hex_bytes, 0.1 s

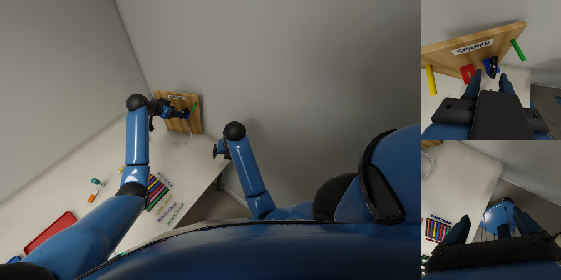R 71 730 353, -5 100 6, 99 6 -11, 94. L -165 643 546, 42 76 50, 77 0 -64, 41. Camera 931, 0 86 52, 100 0 0

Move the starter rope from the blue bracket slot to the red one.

80080080080080080000081581886B800800800966
